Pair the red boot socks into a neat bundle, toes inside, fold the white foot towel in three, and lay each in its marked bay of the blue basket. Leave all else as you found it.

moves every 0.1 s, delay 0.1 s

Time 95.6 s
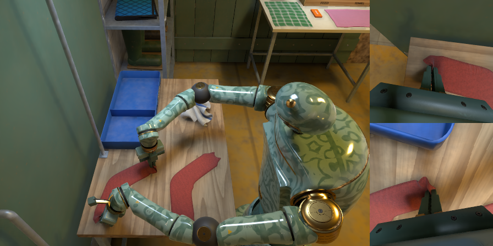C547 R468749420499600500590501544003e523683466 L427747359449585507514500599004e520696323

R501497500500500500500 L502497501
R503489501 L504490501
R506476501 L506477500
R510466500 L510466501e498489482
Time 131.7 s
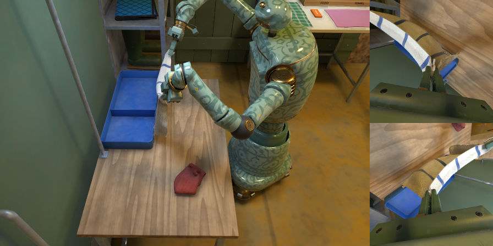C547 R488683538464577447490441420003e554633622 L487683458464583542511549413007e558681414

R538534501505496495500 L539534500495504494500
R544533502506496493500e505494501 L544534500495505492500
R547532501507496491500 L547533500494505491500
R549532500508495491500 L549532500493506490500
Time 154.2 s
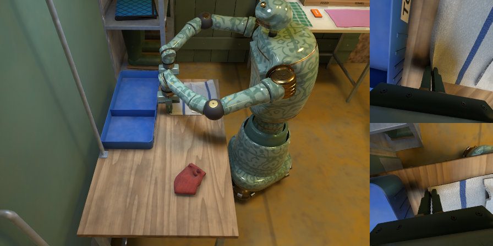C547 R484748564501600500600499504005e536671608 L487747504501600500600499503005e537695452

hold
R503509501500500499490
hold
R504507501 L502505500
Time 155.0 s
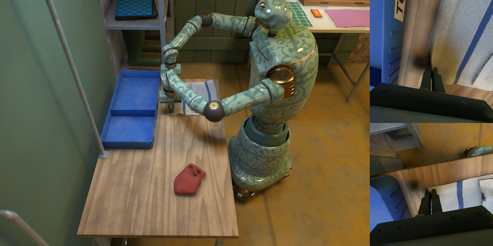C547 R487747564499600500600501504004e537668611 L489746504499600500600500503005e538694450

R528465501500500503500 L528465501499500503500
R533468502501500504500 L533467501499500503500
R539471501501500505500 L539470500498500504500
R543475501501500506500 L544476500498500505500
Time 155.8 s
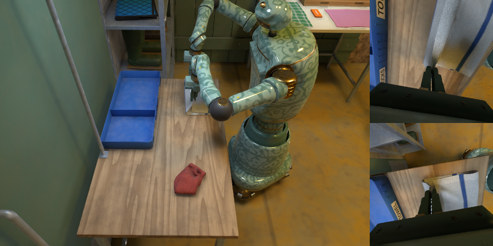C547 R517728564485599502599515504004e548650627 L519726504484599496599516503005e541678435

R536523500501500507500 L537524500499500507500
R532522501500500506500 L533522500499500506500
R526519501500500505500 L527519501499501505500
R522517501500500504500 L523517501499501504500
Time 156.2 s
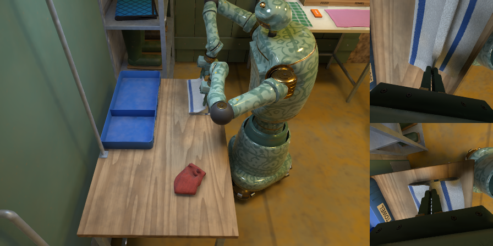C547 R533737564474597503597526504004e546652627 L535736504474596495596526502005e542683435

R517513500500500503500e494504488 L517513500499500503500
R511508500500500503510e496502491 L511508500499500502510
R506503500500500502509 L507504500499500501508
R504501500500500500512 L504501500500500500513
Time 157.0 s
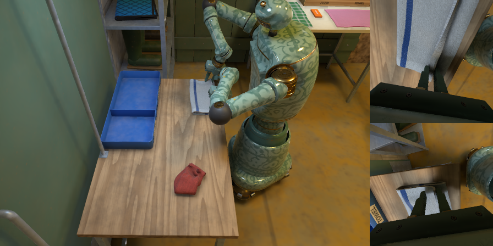C547 R541743564469595504595531504026e543655623 L543742504469595494595531501013e541686438

R513488501501501485500 L513488501501499485500e500493496
R512483502501501482521 L511482501501499482536e501490493
R505481501501501483500 L504481500501499484500e501488494
R498483499501500488500 L498483500501499488500e502490495
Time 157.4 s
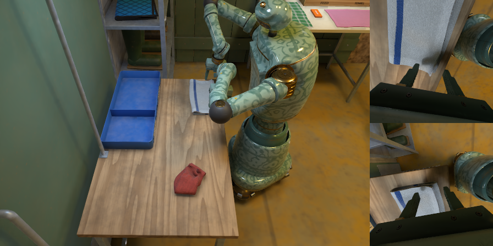C547 R546739564489599505599511503066e546653627 L548737504489599494599511502066e541682437

R497490499501500494500 L497490500
R499497500500500498500 L499496500500500498500
hold
hold
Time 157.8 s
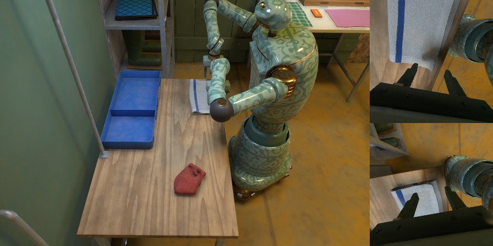C547 R546734564500600505600500503066e547652628 L547733504500600494600500503066e541679435

R500506499499501501500 L499507501501500501500
R499512498498501502503 L498513502503501503500
R499518498496500503500 L498519503504501503500
R499521498496500503500 L498522503504500503500
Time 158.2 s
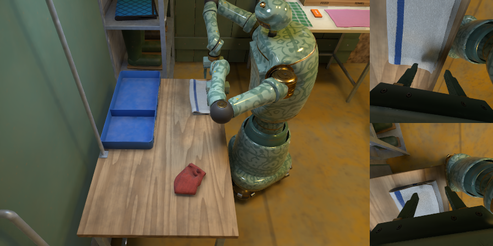C547 R545737563499600503600501502066e547654628 L547735505498600496600502502066e542682435

R500521499 L499521501
R500518500499500501503 L500518500501500501500
R500514500 L500514500
R500510500500500500490 L500510500500500500493
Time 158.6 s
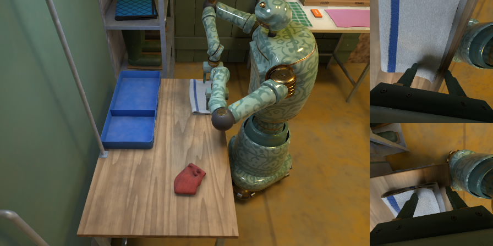C547 R545746563496600500600504503069e545660629 L546744505496600500600504503066e544691433

R498505500 L498505500
R496503500500500499475 L497503500500501499483
R495503500 L494502499
R493503500500500497490 L493503499500500498490
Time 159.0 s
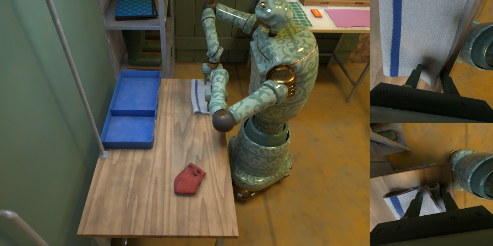C547 R544747563495600500600505503042e545661628 L545746505495600500600505502043e545692433

R490503500500500497490 L489503499500500498490
R490504500500500497490 L489502500500500497490e501505500
R489504500500500498490 L489503500500499498490
R490504500501500498490 L490503499500500498490
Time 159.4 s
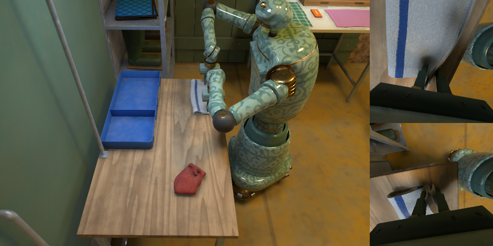C547 R540747563498600499600502503021e545661629 L541746505498600500600502502022e545693433

R491504500501500498490 L491503499500500498490
R493504500500500498493 L493503499500500499493
R496505500500500499493 L495503500500500500493
R498504500500501500495 L498503500500500499494
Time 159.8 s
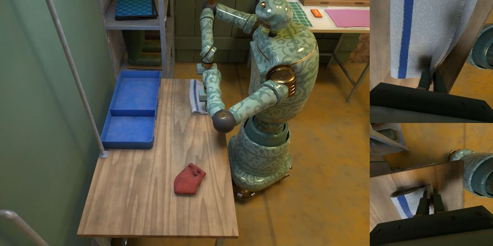C547 R537747563500600500600500503010e544662628 L538746505499600500600501502011e545693433

R498504501500500500495 L499504499500500499495
R498504501500500500495 L499504499499500500495
hold
hold
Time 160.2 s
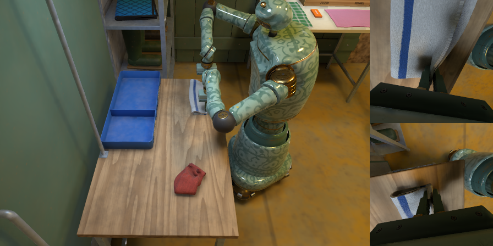C547 R537747563499600499600501502009e544662628 L538746505499600500600501502010e545693433

R497497500501500499500 L497496499
R495488501 L494486499
R492474501 L491473500
R489462500500500502500 L489463501500500501500
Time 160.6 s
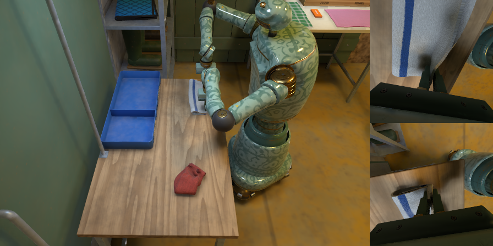C547 R535745563500600500600500502009e545660628 L537744505500600500600500502010e544691433

R482458501500500506500e510471501 L481458501500500505500
R473459501500500510500 L471459500500501510500
R464460501500501515500 L461461500500501515500
R459460501500501519500 L454462501500501520500e498485504
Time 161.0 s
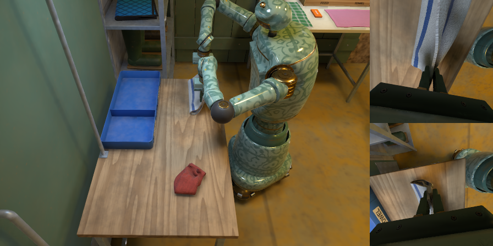C547 R527728563492600500600508502009e549649630 L528727505493600500600507502010e542679434

R456462500500501521500 L452463501500501521500e497491506
R454465500500501520500 L450466501499501521500e496495507
R449474500500501517500 L446475501499501518500e495503509
R445484500499501514500 L443484501500501515500e494511512
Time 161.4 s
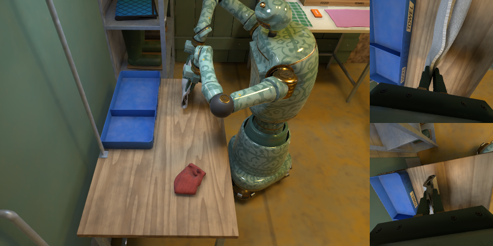C547 R509711564465594501594535501009e553641629 L508711506466594501594534501010e541674436

R443493500499501511500 L441492501500501512500e493517515
R440498500499500510500 L439496500500500511500
R438500500500500509500 L438498501500500510500
R439500501500501509500 L439499501499501510500
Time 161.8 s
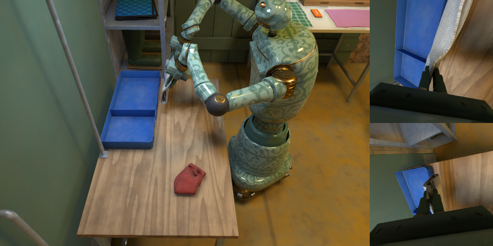C547 R487707565452588501588548499009e549643624 L486706507452588501588548500010e538679443

R439500500499501509500 L439498500499501510500
R439501500499500509500 L439498500500501510500
R439502500499500509500 L439499501500501510500
R443505500499500509500 L443502501499500510500
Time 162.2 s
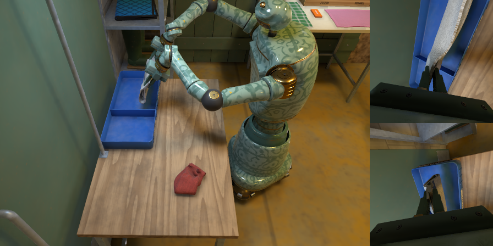C547 R457706566441581501581559499009e542651614 L456705508441581502581559499010e534682455

R451514500499500507500 L451512500499500508500
R462526500 L462523500499501506500
R477536500500500501500 L477534500500501502500
R492542499500500497500 L492540500500500497500
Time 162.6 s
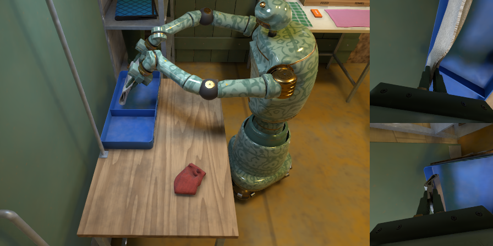C547 R436712567435576501576565498009e536664601 L435711509435576501576565498010e532681472

R507543499500500492500 L506542500500500493500
R516540499500500489500 L515539500500500490500
R520534500500500488500 L520534500500500488500
R521528500500500488500 L521529500499500487500
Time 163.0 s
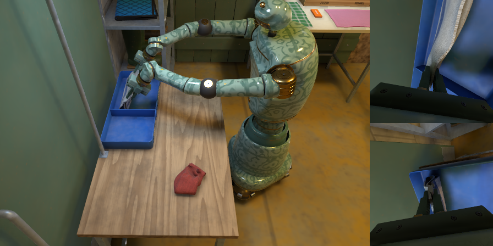C547 R437730567443582501582557498009e534675595 L435728509442582502582558499009e533686478

R521523500500500488500 L521524500500500487500
R520518500500500488500 L520518500500500489500
R517514500500500490500 L516514500500500491500
R511509500500500494500 L511508500500500494500
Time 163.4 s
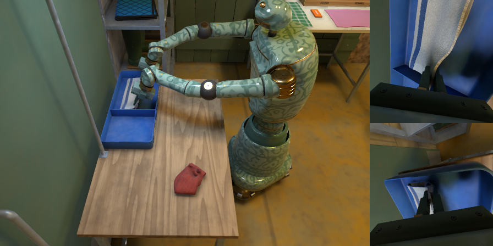C547 R445740567457590501590543498009e534678594 L444739509457590501590543498009e534690479

R506504500 L506503500500500496500
R503500500500500498500 L503501499
hold
hold
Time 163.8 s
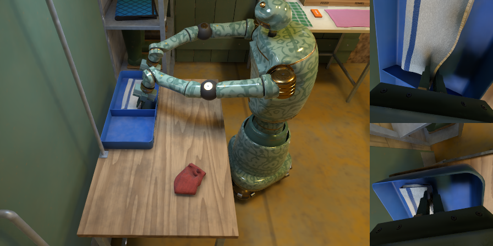C547 R447743567462592500592538498009e534679593 L446742509462593501593538498009e534690479

hold
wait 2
R502499500
L502499501
hold
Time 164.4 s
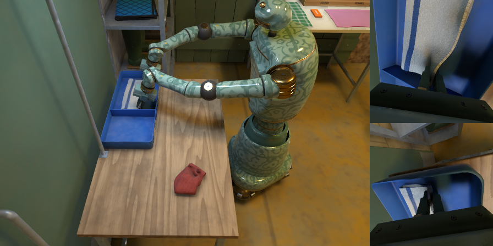C547 R448743566462593500593538498009e534679593 L446742509462593501593538498009e534690479

hold
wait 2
R502500500500500500510 L501499499500500500510
R502499500500500500527 L502499499500500500527
L502499500
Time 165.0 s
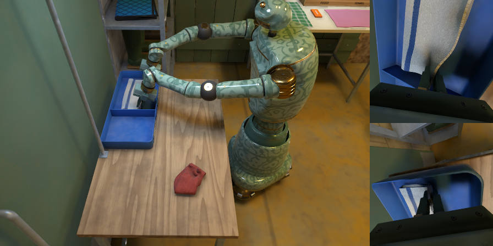C547 R448743567462593500593538498017e534679594 L447742509462592501592538498009e534691479

R503498500 L503499500500499499500
R507497500500500498500 L507497501500499497500
R512495501500500496500 L512495500500500495500
R518489500500500493500 L518489500500500493500e499496488
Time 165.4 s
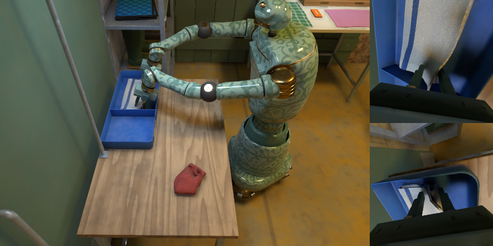C547 R449743567463593500593537498036e534678595 L447741509463593501593537499036e534691478

R522481500500500492500 L522482500500500492500
R520470500501500493500 L520471498500500493500
R519462502501500495504 L516464493501498494510
R524460503500500497500 L518466481501494495500
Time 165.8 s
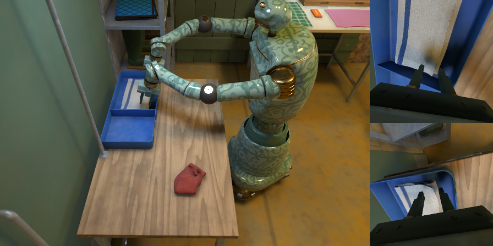C547 R457735566473596501596527498036e535670600 L456734508473596500596527498036e533689472

R532461506500500498506 L522472466501491496522
R539463507 L525478455502488497500
R543464508500500500504 L527481449502486496510
R541467508 L529483447502485496500
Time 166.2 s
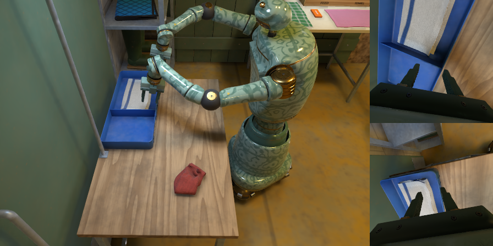C547 R470719568475597500597525498045e540656613 L464721495478597499597522511058e534687457

R536472508 L530486447502485496500
R525481505 L532493446502484496500
R514490502 L534499447501483496500
L534504448501483496500
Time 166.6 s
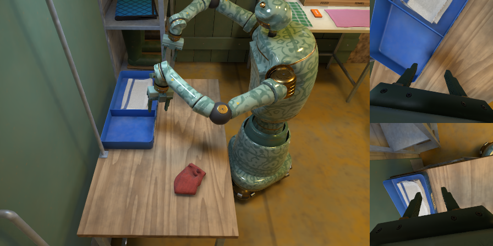C547 R484707571475597500597525498049e547647624 L476716472482598497593517532068e542685435

R502499500 L535505448501482496500
L536505448502482496500
L536505448502483496500
L536506447501483496500
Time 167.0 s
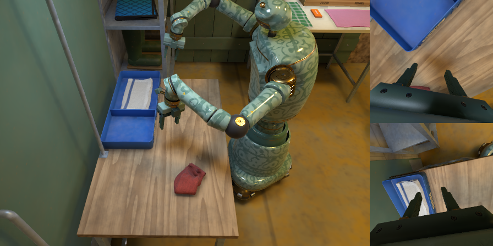C547 R486706571476597500597524498049e547647624 L488718452487599495584513553068e556684416

L535507448501483497500
L534509451501485497500
L532512453501487497500
L528518458501492498500
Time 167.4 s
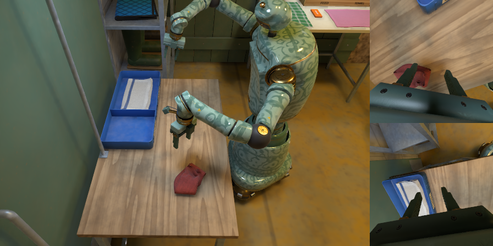C547 R486706571476597500597524498049e547647624 L505721427494600495567508574068e573682403

L523523463
L517520473499499500500
L511513482
R500499501 L506506492
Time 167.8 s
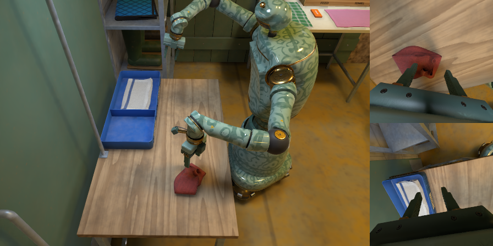C547 R486706571476597500597524498049e547647624 L514730411496600495561507579068e587682398

hold
hold
hold
L500500500
L500501500
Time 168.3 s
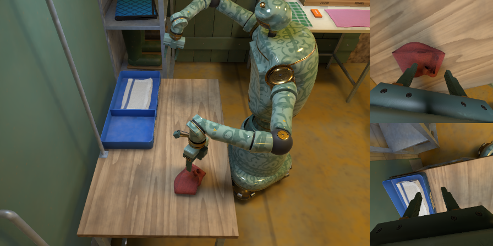C547 R485706571476597500597524498049e547647624 L515732409496600494561507579068e588682397

L500506500500498500500
L501512501500497500500
L501518501500497500500
L500522501500497500500
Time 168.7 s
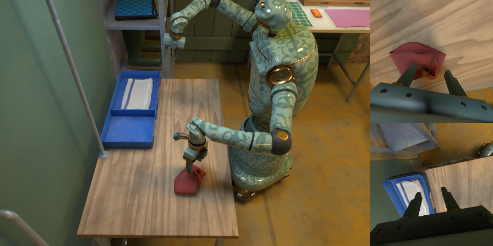C547 R485706571476597500597524498049e547647624 L515736409496600494559507580068e588683397

L500521500
L501518500
L501514500
L500510500500499501493
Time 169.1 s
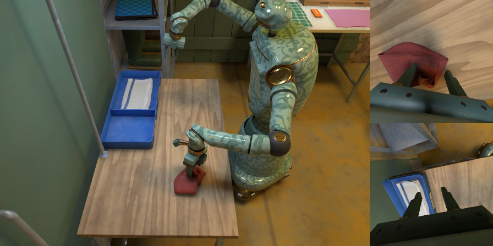C547 R485706571476597500597524498049e547647624 L515745409496600494557507582068e588685397

L499505499501499500500
L499503497501500499480
L497503495502501498500
L496503493503500498490
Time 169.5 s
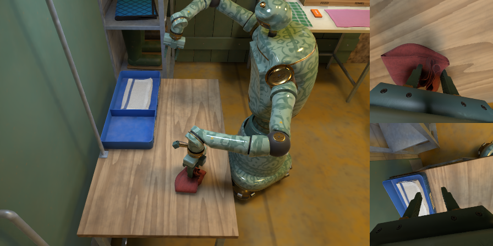C547 R486706571476597500597524498049e547647624 L515746408496600494556507582045e588685398

L495503491503500498490
L495504491502500498490
L495504491502500498490
L496504491502500498490
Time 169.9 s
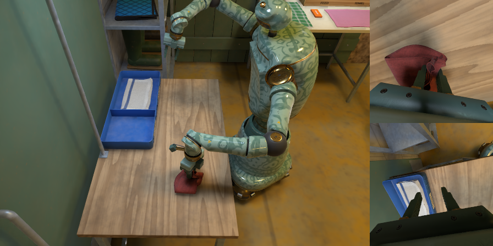C547 R486706571476597500597524498049e547647624 L512745405498600497557503582024e585686399

L496505492502500499490
L497505494502500499492
L499505496501500499492
L500505498500500499494
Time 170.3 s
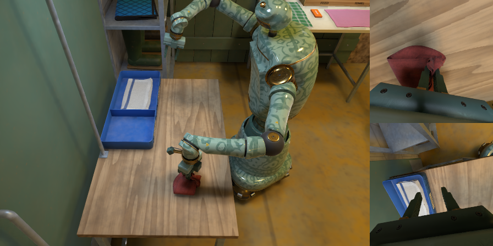C547 R486706571476597500597524498049e547647624 L510745403499600500557501582011e583687400

L500505499500500499494
L501505499500500499495
hold
hold
hold
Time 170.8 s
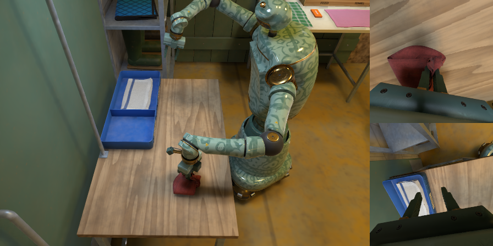C547 R486706571476597500597524498049e547647624 L510745402500600500557500582011e582687400

hold
L499497500
L497487501
L495473504
L494461508
